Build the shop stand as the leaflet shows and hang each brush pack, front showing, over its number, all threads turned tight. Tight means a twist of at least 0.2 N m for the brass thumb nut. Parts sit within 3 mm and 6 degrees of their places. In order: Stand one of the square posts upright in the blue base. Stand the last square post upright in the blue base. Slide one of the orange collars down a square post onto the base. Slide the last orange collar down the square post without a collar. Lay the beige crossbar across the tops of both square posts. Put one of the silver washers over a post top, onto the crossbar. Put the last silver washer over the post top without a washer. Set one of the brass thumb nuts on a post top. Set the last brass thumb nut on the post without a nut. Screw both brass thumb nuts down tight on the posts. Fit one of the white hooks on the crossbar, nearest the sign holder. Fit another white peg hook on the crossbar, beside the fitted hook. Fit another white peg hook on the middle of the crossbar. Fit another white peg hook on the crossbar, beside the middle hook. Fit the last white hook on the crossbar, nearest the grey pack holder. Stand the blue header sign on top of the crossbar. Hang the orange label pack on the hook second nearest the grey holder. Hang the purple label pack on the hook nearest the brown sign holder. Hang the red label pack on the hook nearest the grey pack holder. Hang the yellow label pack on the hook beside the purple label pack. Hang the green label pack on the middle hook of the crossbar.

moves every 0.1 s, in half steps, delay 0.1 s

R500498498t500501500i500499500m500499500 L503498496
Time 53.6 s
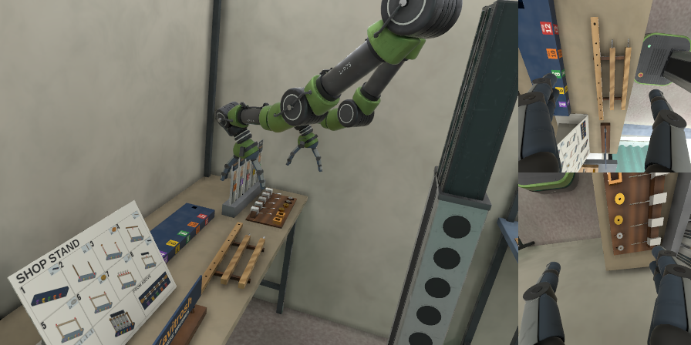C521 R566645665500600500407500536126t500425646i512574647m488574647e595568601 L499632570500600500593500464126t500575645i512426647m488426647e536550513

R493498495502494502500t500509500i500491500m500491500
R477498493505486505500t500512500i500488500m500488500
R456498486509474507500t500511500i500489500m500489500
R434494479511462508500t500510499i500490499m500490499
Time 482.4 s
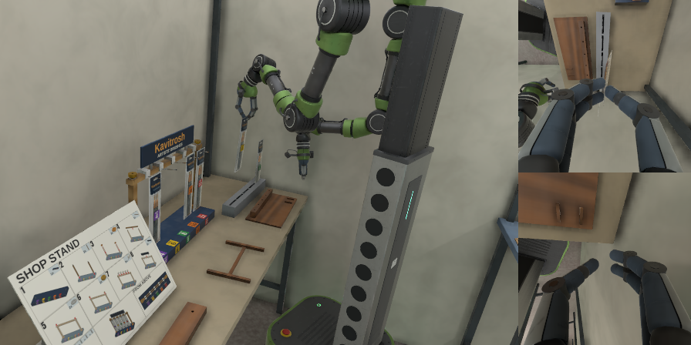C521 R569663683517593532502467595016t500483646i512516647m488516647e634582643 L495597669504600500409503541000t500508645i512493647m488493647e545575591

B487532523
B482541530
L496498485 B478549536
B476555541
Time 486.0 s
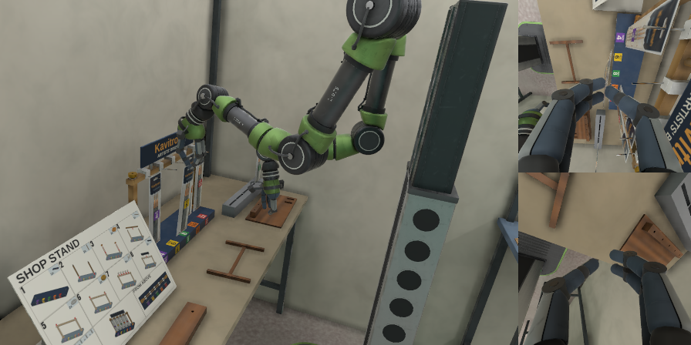C521 R525663584504593536467467589016t500483646i512516647m488516647e600582570 L454613549502600499408502539000t500508645i512493647m488493647e535575489

L479506507
hold
hold
hold
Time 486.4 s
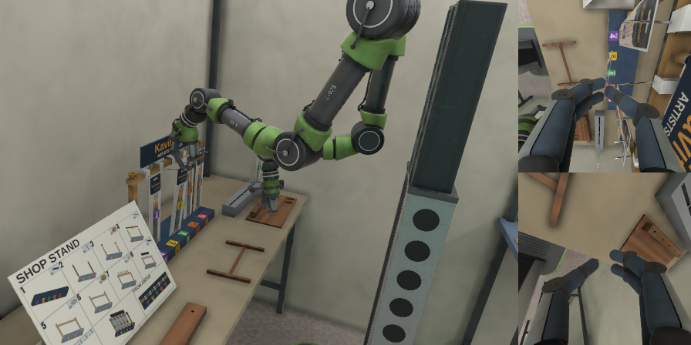C521 R525663584504593536467467589016t500483646i512516647m488516647e600582570 L450615551501600500409501542000t500508645i512493647m488493647e532573490

L500500502500502502500
L495502507
L489502509
L485502508
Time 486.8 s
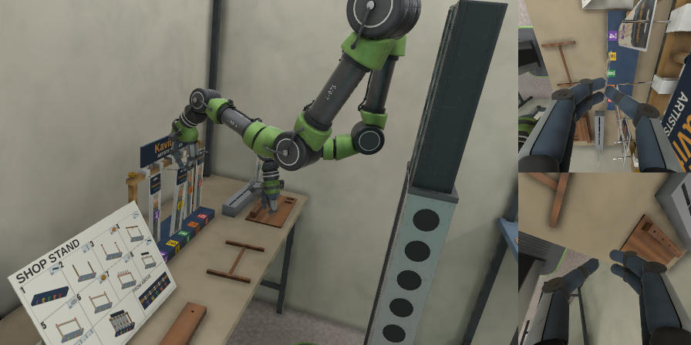C521 R525663584504593536467467589016t500483646i512516647m488516647e600582570 L449615551500600500410501543000t500508645i512493647m488493647e532573490

L485500506
L485500504
L488500502
L488500502
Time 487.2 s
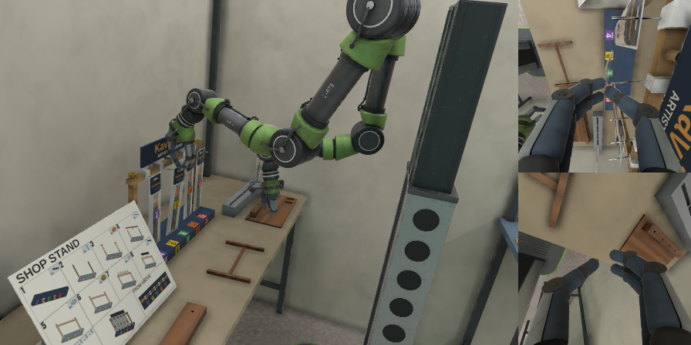C521 R525663584504593536467467589016t500483646i512516647m488516647e600582570 L446616553500600500410500543000t500508645i512493647m488493647e530572492

L488500502
L490498503
L492500501
L494500501
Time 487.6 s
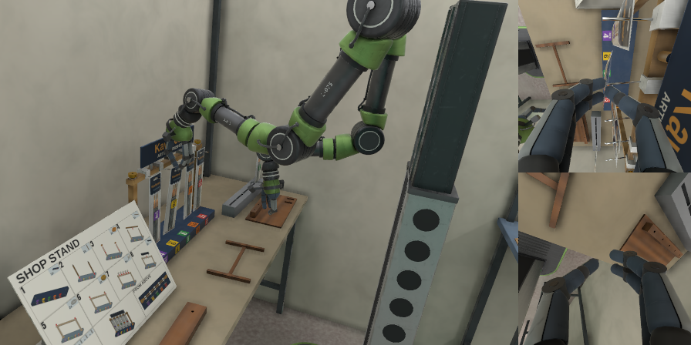C521 R525663584504593536467467589016t500483646i512516647m488516647e600582570 L444616553500600500410500543000t500508645i512493647m488493647e528571493

L496500499
hold
L500498498500502500500
hold
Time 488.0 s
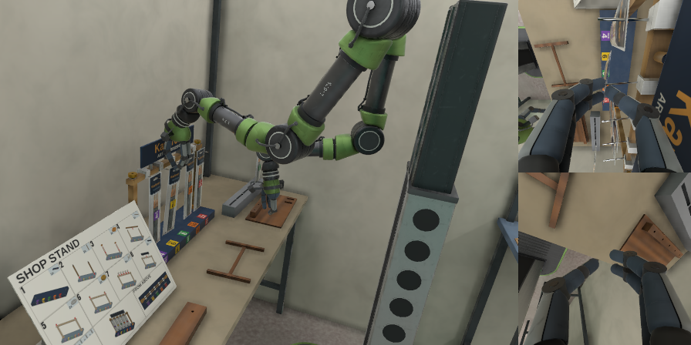C521 R525663584504593536467467589016t500483646i512516647m488516647e600582570 L443616553500600500410500543000t500508645i512493647m488493647e527570493

hold
hold
Lt500497498i500504498m500504498
Lt500499500i500501500m500501500
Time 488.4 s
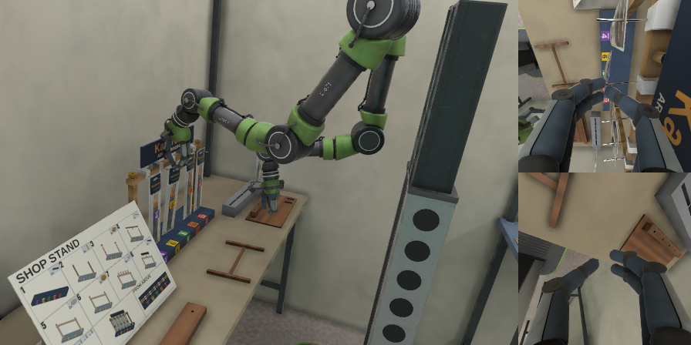C521 R525663584504593536467467589016t500483646i512516647m488516647e600582570 L443616553500600500410500543000t500508645i512493647m488493647e527570493

Lt500502500i500498500m500498500
Lt500502500i500497500m500497500
Lt500504500i500496500m500496500
Lt500506500i500493500m500493500
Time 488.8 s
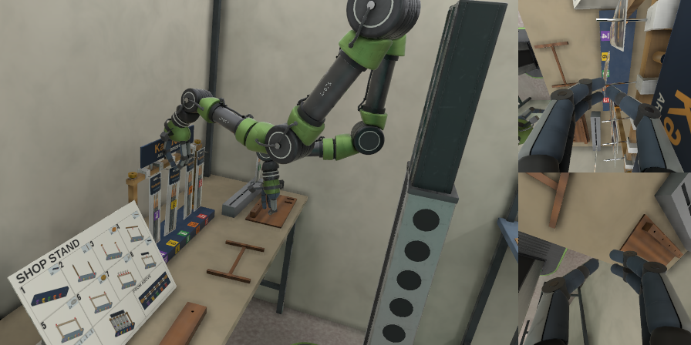C521 R525663584504593536467467589016t500483646i512516647m488516647e600582570 L443616553500600500410500544001t500510645i512491647m488491647e527570493

Lt500505500i500495500m500495500
hold
hold
hold
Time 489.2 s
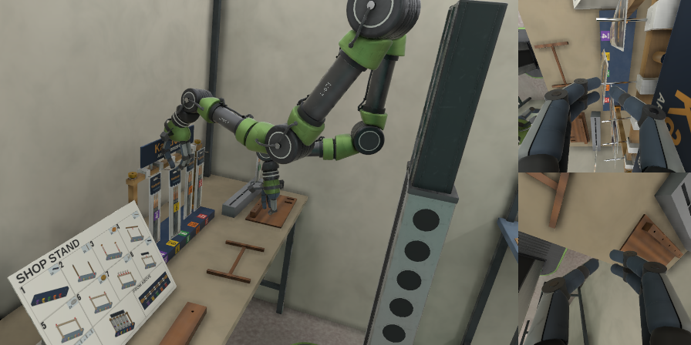C521 R525663584504593536467467589016t500483646i512516647m488516647e600582570 L443616553500600500410500544012t500515645i512486647m488486647e527570493

L502498498503498505500
L503498496506496513500
L503498496509492519500
L503498494511490526500
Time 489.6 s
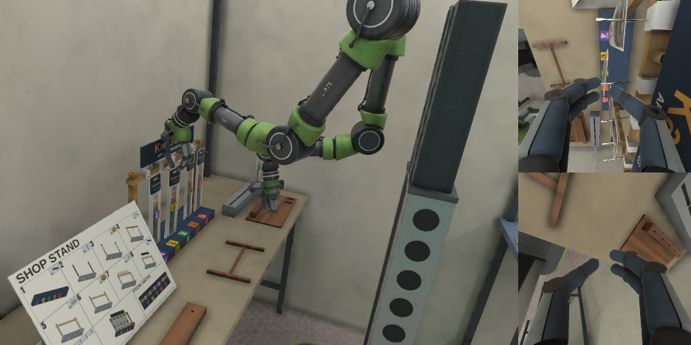C521 R525663584504593536467467589016t500483646i512516647m488516647e600582570 L443616553498600501410498543013t500516645i512486647m488486647e528571492

L501498494512488530500
L501500494514488532500
L501500494514488532500
L501498494513490534500
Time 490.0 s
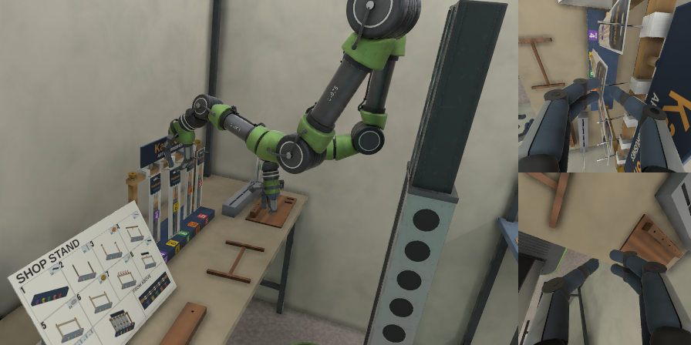C521 R525663584504593536467467589016t500483646i512516647m488516647e600582570 L442616553481598507409480536013t500516645i512486647m488486647e535575488

L503500496513492534500
L503500496513496534500
L504500499511498534500
L504500499511500536500
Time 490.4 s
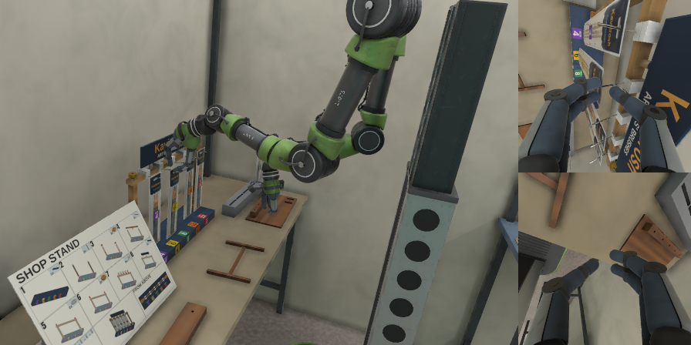C521 R525663584504593536467467589016t500483646i512516647m488516647e600582570 L442616552462592513413460529013t500516645i512486647m488486647e543578483

L502502500510500532500
L500502500509502525500
L494500503506502517500
L489502505
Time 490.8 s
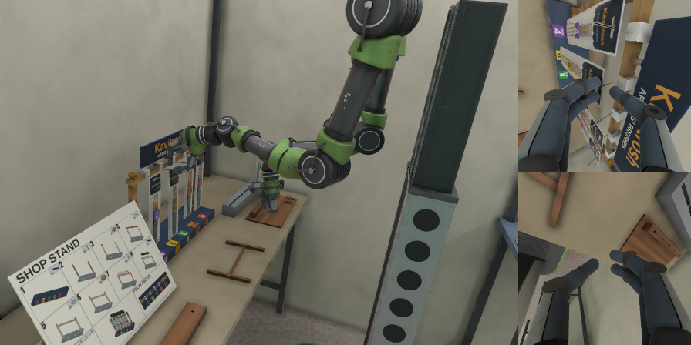C521 R525663584504593536467467589016t500483646i512516647m488516647e600582570 L441616552446582518422443526013t500516645i512486647m488486647e549580479

L483502506501500504500
L481502505
L485500504
L492500503
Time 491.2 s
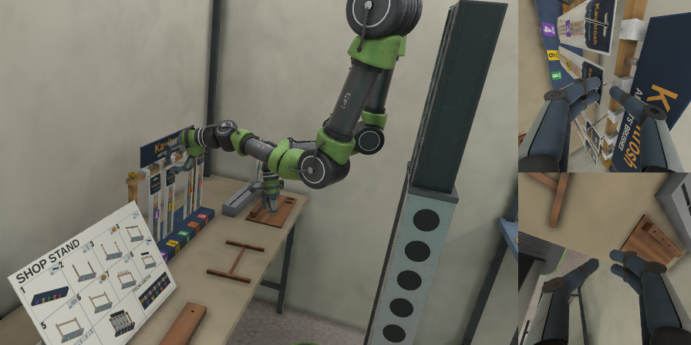C521 R525663584504593536467467589016t500483646i512516647m488516647e600582570 L439617553443580520425439525013t500516645i512486647m488486647e548579479

L498498500
hold
hold
hold
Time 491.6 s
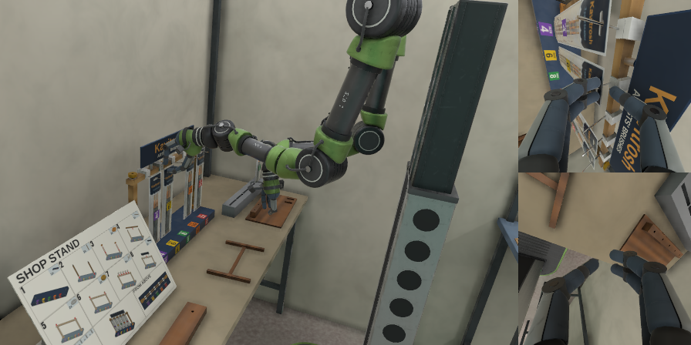C521 R525663584504593536467467589016t500483646i512516647m488516647e600582570 L437617554443579520425439525013t500516645i512486647m488486647e547579480

R498494514502508502500 L513484496
R496488532501518504500 L525470491
R490480557503532506500 L543462484500500498500
R490474575503542508500 L554466477499498496500
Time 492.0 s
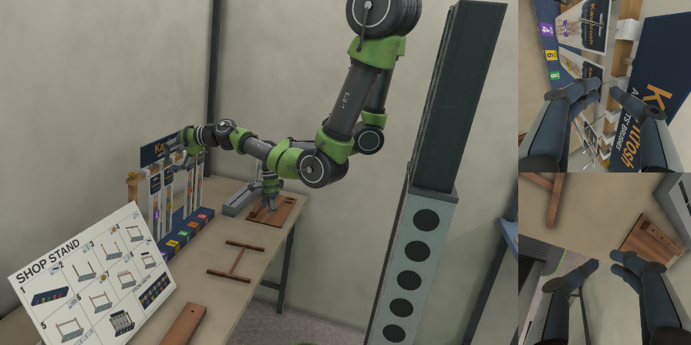C521 R525662586505593536471467590016t500483646i512516647m488516647e600582570 L439615553443579520425439525013t500516645i512486647m488486647e548580479

R485468593505552511500 L565488471497496490500
R485462605505560511500 L571512465498494486500
R482458615504564513500 L576542462497494479500
R484456619504564513500 L576566460493494475500
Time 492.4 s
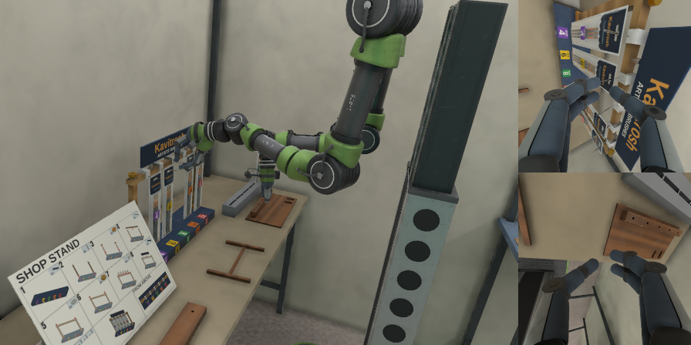C521 R523657601510593536499464593016t500483646i512516647m488516647e597582571 L449612549446582518421443524013t500516645i512486647m488486647e554581474

R485456621506564515500 L570584461492496473500
R485456621506564515500 L565596465492496471500
R487454621506566515500 L561600468492496471500
R487454621504566515500 L561600468492494469500
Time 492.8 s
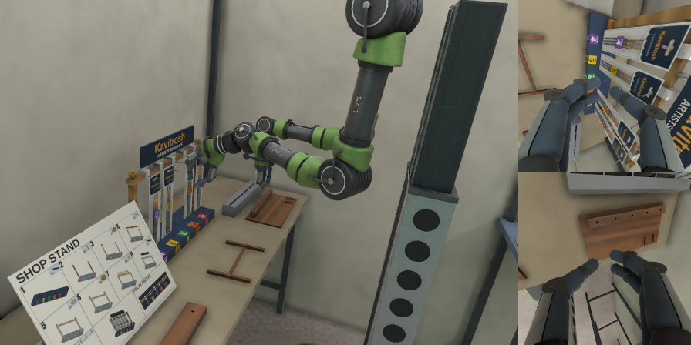C521 R520650621515593533537464586016t500483646i512516647m488516647e592581574 L461625542459590513413457524013t500516645i512486647m488486647e560582469

R489452622504564517500 L559600468492494471500
R489452622504564517500 L559598468492494471500
R491450622504564517500 L557594469492494471500
R491450624504564517500 L554586471494496473500
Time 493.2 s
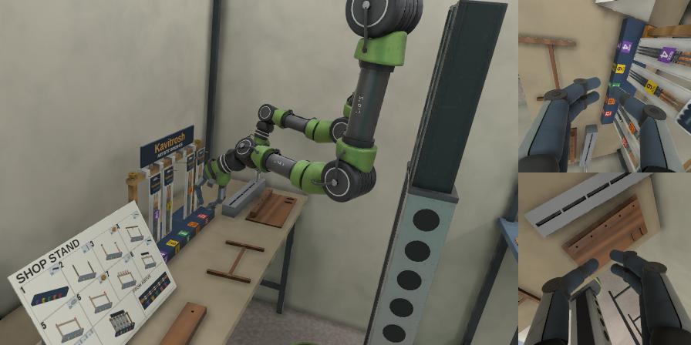C521 R517642642518594527570468564016t500483646i512516647m488516647e585580582 L472643537475597508406474523013t500516645i512486647m488486647e561582467

R493450624503564519500 L544572476495496479500
R493448624503564519500 L535554481496498483500
R495448622503564519500 L520530487
R497448623503562519500 L511514493
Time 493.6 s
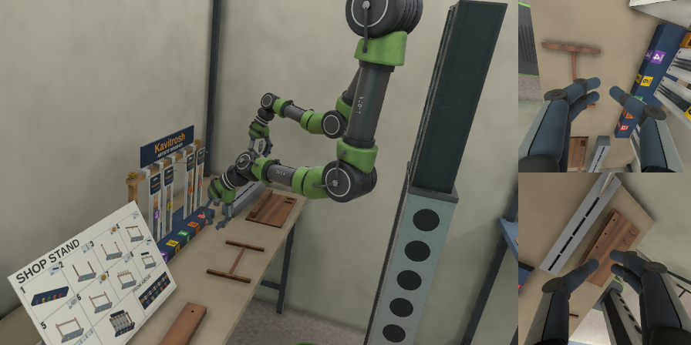C521 R516634664518596521592476532016t500483646i512516647m488516647e579577593 L480656533488599504403488521013t500516645i512486647m488486647e562582467

R499450625503562521500
R501452623503562521500
R504456616503558521500
R506462604503552519500
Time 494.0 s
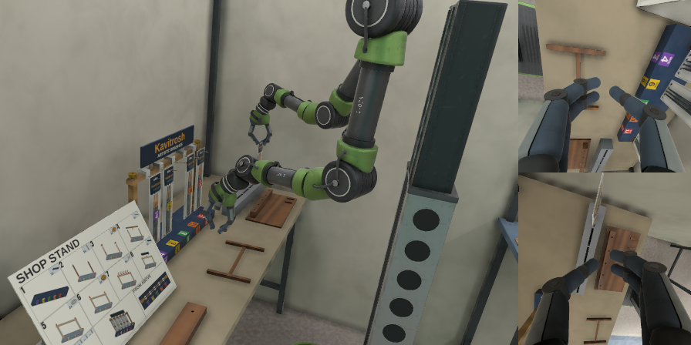C521 R515626685514598516599487495016t500483646i512516647m488516647e575571605 L481658532490599503403490521013t500516645i512486647m488486647e562582467

R508474586504544515500
R507488568503534510500
R506508543503522508500
R505522525501514504500
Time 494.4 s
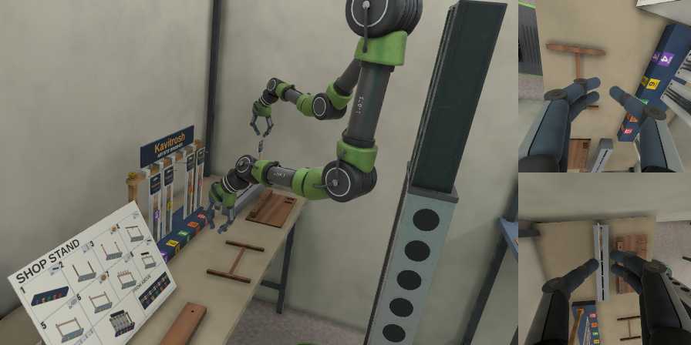C521 R516622702509599514595496468016t500483646i512516647m488516647e572566614 L481658532490599503403490521013t500516645i512486647m488486647e562582467

R503522508502506502500
hold
hold
hold
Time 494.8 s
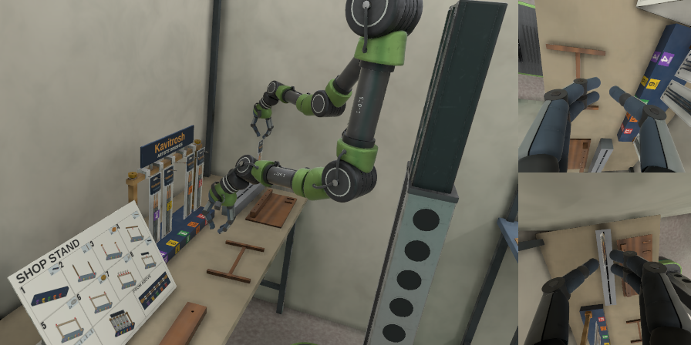C521 R516625705508599514593498462016t500483646i512516647m488516647e572565616 L481658532490599503403490521013t500516645i512486647m488486647e562582467

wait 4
R501496496
hold
hold
hold
R502508500
R500518502
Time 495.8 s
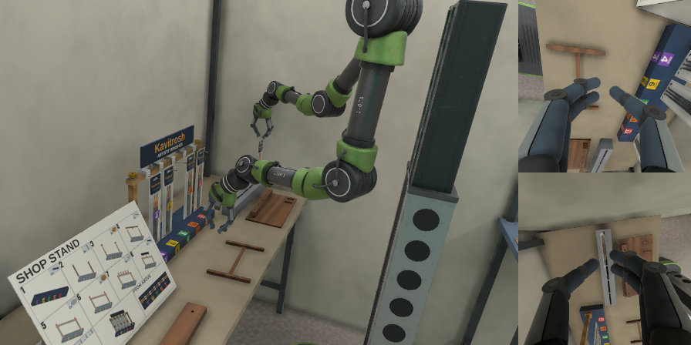C521 R516625705508599514593498462016t500483646i512516647m488516647e572565616 L481658532490599503403490521013t500516645i512486647m488486647e562582467

R500526502
R500526500
R500524498
R500520498
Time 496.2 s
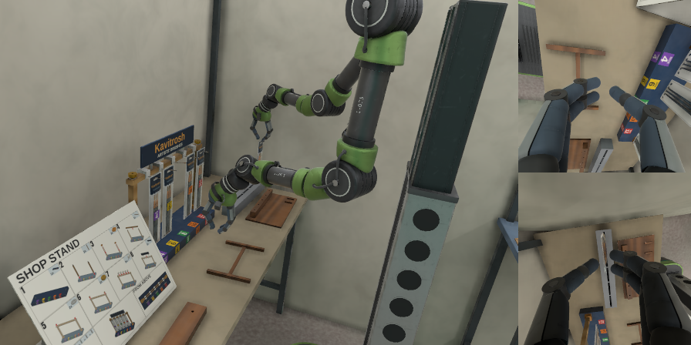C521 R516629706508599514593498462016t500483646i512516647m488516647e572564617 L481658532490599503403490521013t500516645i512486647m488486647e562582467

R502514498
hold
hold
hold
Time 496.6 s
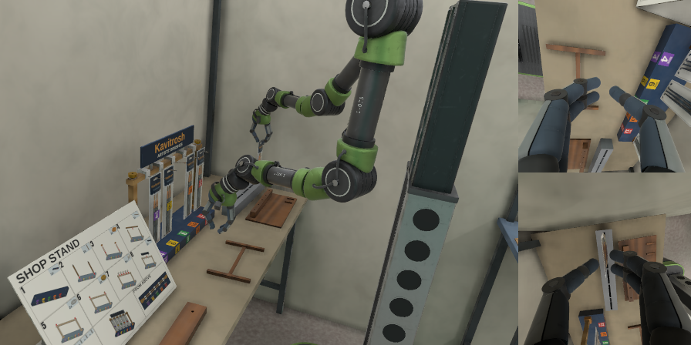C521 R516632706508599514593498462016t500483646i512516647m488516647e571564617 L481658532490599503403490521013t500516645i512486647m488486647e562582467

Rt500505500i500495500m500495500
Ri500494500m500494500
Rt500506500m500494500
Rt500506500i500494500m500494500
Rt500506500i500494500m500494500
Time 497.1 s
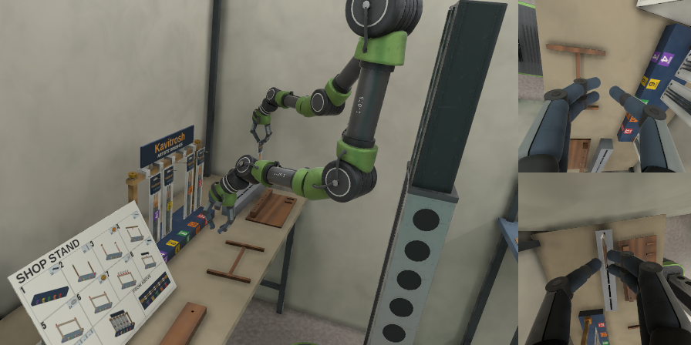C521 R516632706508599514593498462006t500488646i512511647m488511647e571564617 L481658532490599503403490521013t500516645i512486647m488486647e562582467

Rt500506500i500494500m500494500
Rt500503498i500497498m500497498
Rt500506496i500496497m500495497
Rt500509495i500494496m500493496
hold
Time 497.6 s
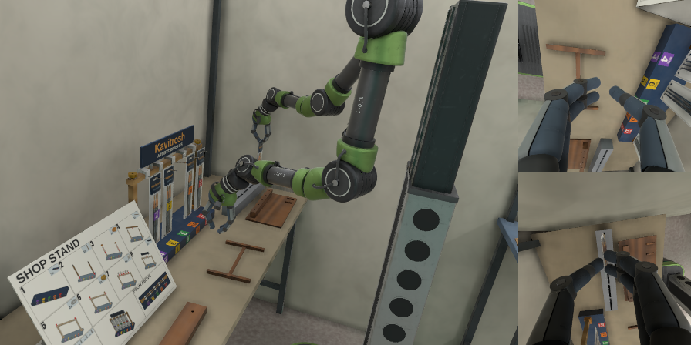C521 R516632706508599514593498462000t500491646i512507647m488507647e571564617 L481658532490599503403490521013t500516645i512486647m488486647e562582467

Rt500508497
hold
hold
R501488496
R501480496
